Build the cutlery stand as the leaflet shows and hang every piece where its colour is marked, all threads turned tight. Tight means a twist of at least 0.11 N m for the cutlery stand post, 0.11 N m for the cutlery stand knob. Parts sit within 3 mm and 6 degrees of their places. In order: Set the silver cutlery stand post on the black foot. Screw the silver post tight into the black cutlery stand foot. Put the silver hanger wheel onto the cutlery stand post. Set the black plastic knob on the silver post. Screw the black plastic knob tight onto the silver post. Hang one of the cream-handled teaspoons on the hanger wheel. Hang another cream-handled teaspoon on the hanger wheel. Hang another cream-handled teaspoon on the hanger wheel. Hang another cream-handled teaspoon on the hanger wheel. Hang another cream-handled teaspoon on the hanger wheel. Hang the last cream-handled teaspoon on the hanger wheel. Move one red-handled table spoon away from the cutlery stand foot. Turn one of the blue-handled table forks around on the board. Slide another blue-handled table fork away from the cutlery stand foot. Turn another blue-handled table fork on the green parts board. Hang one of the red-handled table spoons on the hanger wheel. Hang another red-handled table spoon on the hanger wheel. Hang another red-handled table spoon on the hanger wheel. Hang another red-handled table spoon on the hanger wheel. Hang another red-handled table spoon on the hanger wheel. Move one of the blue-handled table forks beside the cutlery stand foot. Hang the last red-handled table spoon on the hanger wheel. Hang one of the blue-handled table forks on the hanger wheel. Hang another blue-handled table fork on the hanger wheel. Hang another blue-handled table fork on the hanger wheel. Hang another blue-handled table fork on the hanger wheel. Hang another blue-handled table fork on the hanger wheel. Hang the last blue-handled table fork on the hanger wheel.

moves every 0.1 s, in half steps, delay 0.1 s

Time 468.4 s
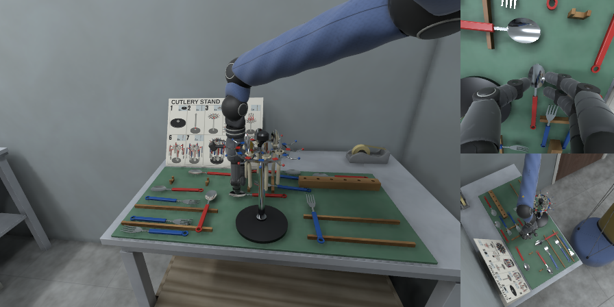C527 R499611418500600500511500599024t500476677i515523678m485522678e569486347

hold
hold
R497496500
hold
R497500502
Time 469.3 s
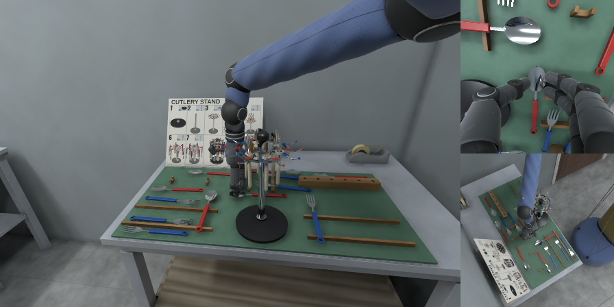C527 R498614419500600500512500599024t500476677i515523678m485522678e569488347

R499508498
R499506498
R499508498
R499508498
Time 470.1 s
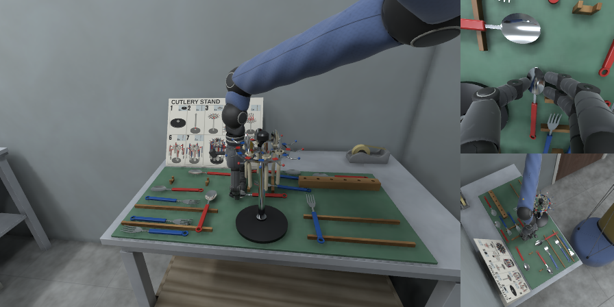C527 R498616419500600500512500599024t500476677i515523678m485522678e568489347

R498498497
hold
hold
hold
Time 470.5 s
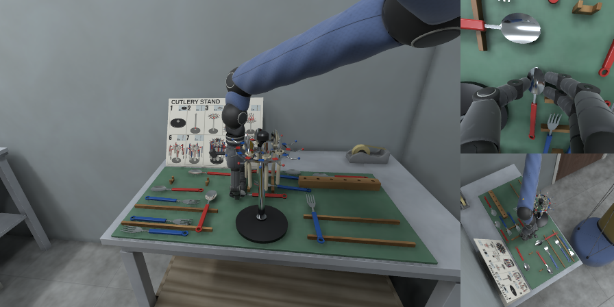C527 R498616419500600500512500599024t500476677i515523678m485522678e568489347

hold
Rt500505500i500495500m500496500
R497500500
Rt500505500i500495500m500496500
R497500500t500506500i500495500m500495500
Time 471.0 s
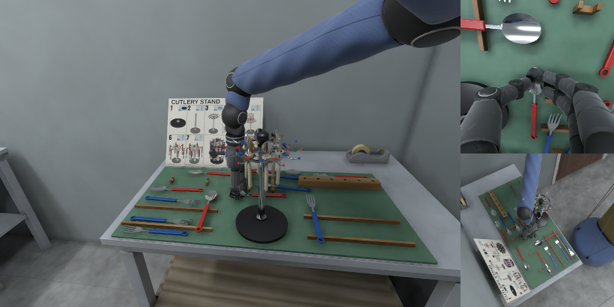C527 R498616418500600500512500599019t500478677i515519678m485520678e568489347

R497498500t500506500i500495500m500495500
Rt500507499i500499500m500501500
Rt500505498i500498499m500498499
Rt500508496i500495498m500495498
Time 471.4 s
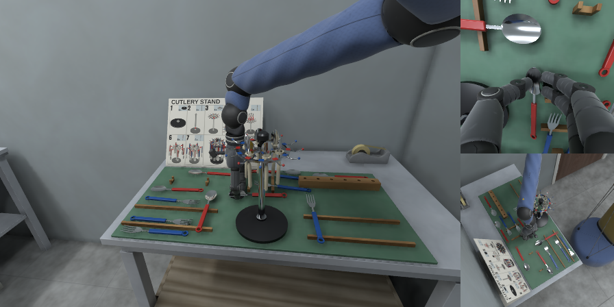C527 R498616419500600500512500599015t500480678i515517679m485519678e568489347

Rt500512495i500491497m500491497
Ri500491497m500491497
Rt500505498m500495498
R499498498t500506498i500494498m500496499
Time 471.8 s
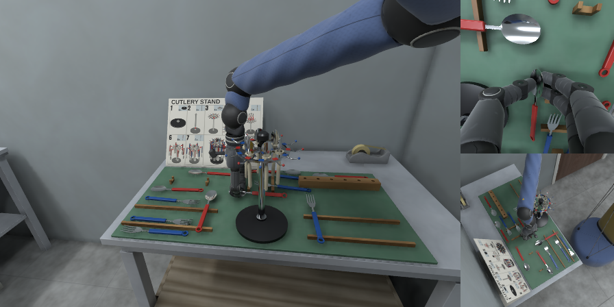C527 R498616419500600500512500599004t500486675i515513677m485513677e568489347

Ri500494498m500496499
Rt500507498
Rm500496499
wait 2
R499494498m500495498
R499486498
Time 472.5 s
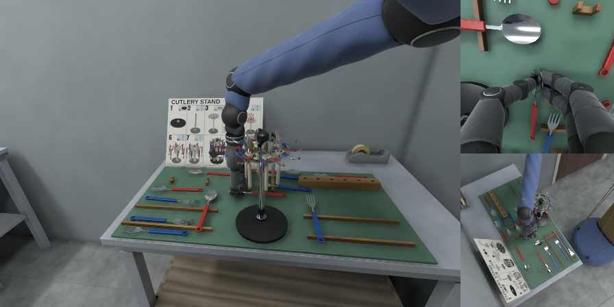C527 R498616419500600500512500599003t500487675i515512677m485513677e568489347

R498472501t500507497i500494497
R498462501i500494498m500496499
R499460498t500506498
R498468497i500496499m500495499
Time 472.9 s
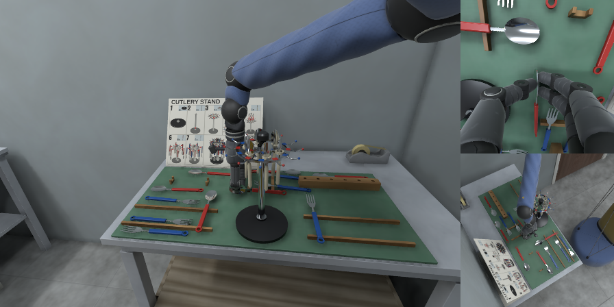C527 R498611419500600500512500599000t500488675i515510676m485511676e569487347

R496480498m500495498
Rt500507497i500496499m500494498
Ri500495499
hold
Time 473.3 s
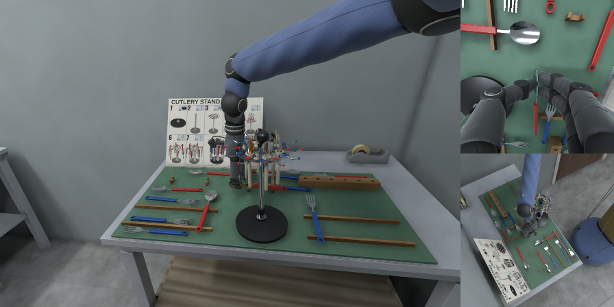C527 R498607419500600500512500599000t500488675i515510676m485511677e570485346

R500494500
R509484506
R521472515
R543456525500502500500e514466502
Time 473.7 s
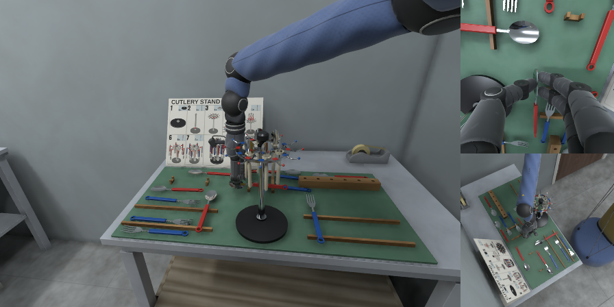C527 R499606419500600500512500599000t500488675i515509677m485511677e571485346

R567444533e522434506
R589440536499504498500e531432495
R604446530e534450482
R615464514500504500500e541468467
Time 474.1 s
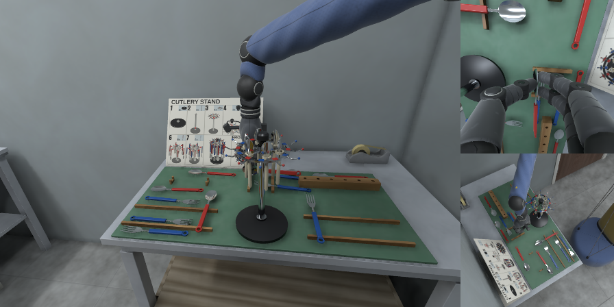C527 R513596426500600500514500599000t500488675i515509677m485511677e576473346

R620478501500504500500
R624498483
R618512468499502498500
R611528452500504497500e543502441
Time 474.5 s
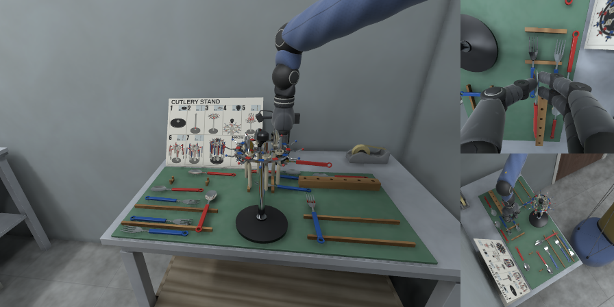C527 R539592427500600500516500599000t500488675i515509677m485511677e585468337

R602540442502504499500e542506436
R586550434502504499500e536514438
R574556435e528522444
R552558446500502500500e517534455
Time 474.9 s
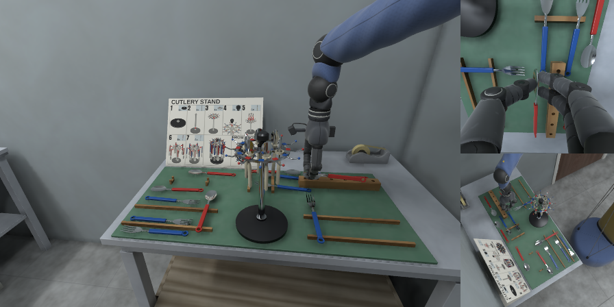C527 R562601415500600500519500598000t500488675i515509677m485511677e595469323

R533552463
R515538479m500494497
R504522492
R498508497
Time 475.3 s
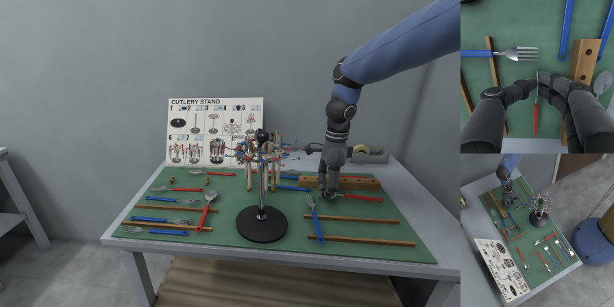C527 R570612407500600500520501598000t500488675i515509677m485511677e597474316

hold
hold
hold
hold
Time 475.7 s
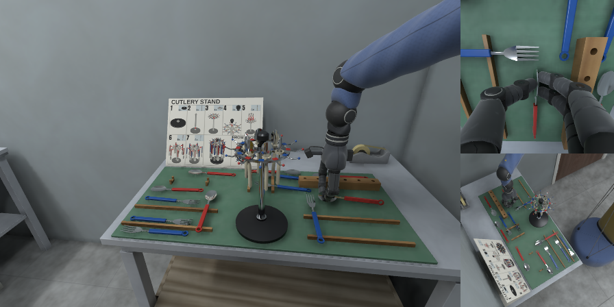C527 R570614407500600500520500598000t500488675i515509677m485510676e597475315

R497502500
R497506500
R499506498
R499496498
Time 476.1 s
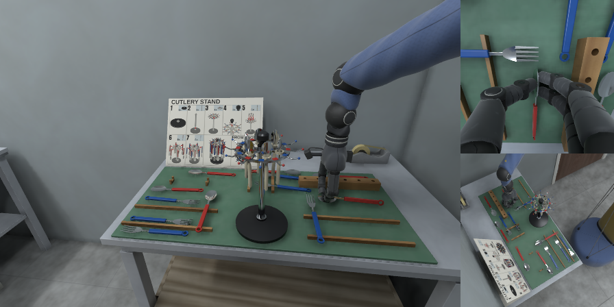C527 R570615407500600500520500598000t500488675i515509677m485510676e597475316

hold
hold
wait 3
Rt500505498m500495498
Rt500502499i500498499m500498499
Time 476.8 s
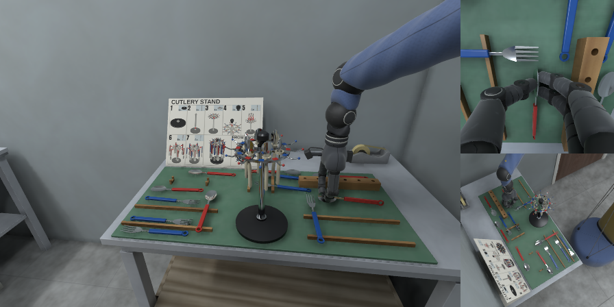C527 R570615407500600500520500598000t500488675i515510677m485510676e597475316

Rt500499500i500501500m500501500
Rt500498500i500502500m500502500
Rt500497500i500503500m500503500
Rt500496500i500504500m500504500
Rt500492501i500510501m500509501
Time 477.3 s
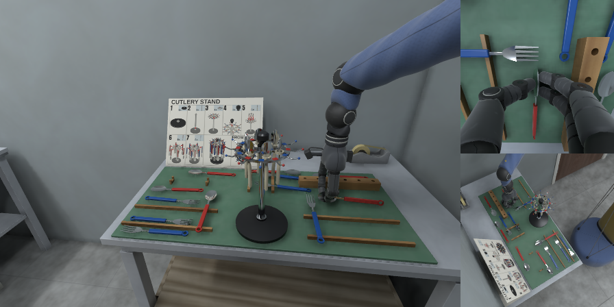C527 R570615407500600500520500598005t500485675i515512677m485513676e597475316

Rt500492501
Ri500507500m500506501
hold
Ri500502500
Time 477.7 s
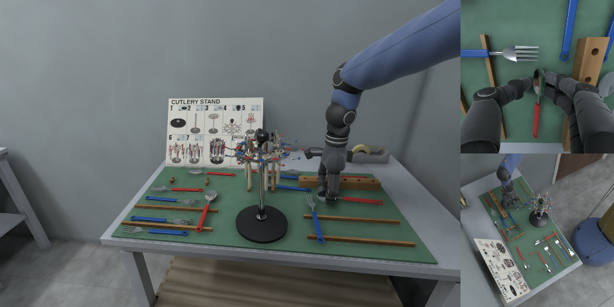C527 R570615407500600500520500598022t500477676i515521678m485521677e597475316

hold
hold
R498488497m500501500
R498478497
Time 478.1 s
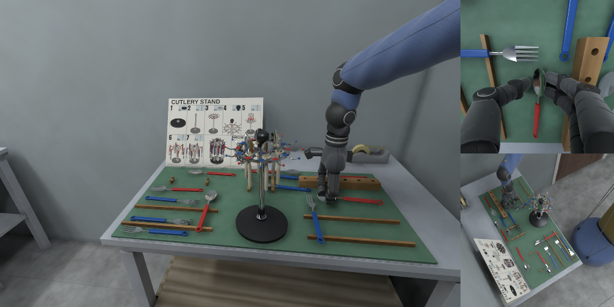C527 R570615407500600500520500598023t500477677i515522678m485522678e597475316

R496468498500494500500
R493462498500486500500t500504500i500496500m500497500
R489462496500472500500i500495500m500496500
R484466495500458500500t500504500
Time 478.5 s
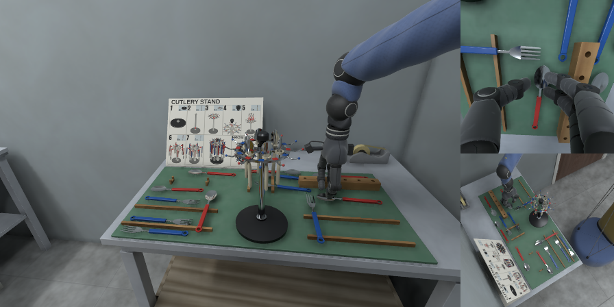C527 R570608406500600500512500599020t500478677i515521678m485521678e598473314

R480476493500442500500i500499500m500499500
R476484491500432500500t500505498i500497499m500497499e498482514
R475486493499428498500t500501500i500499500m500499500
R474486492500426500500t500499500
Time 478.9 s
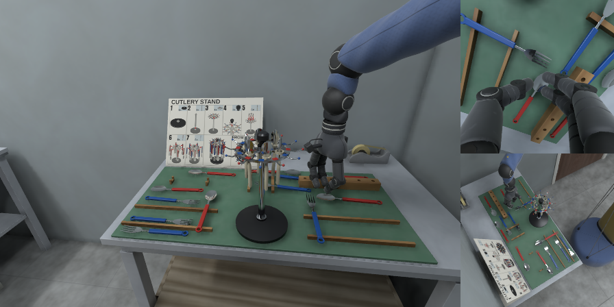C527 R565604405500600500467500595012t500483676i515517678m485518677e599468314

R476488491498428501500t500498501m500500501
R474488489498428501500
R474488492500426500500e497486512
R476488491500428500500e497484512
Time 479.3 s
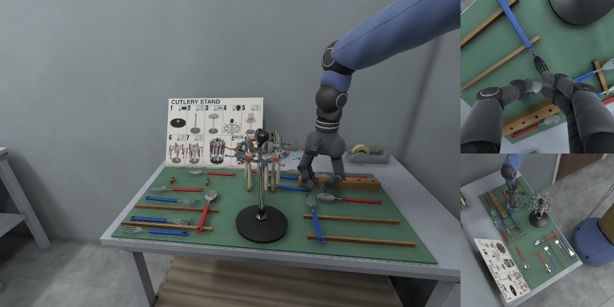C527 R560602403500600500423500563014t500481676i515517678m485518678e599465316

R476496491499434498500e494492515
R481508494500444500500e494498512
R486520495498462501500
R491528494498476501500
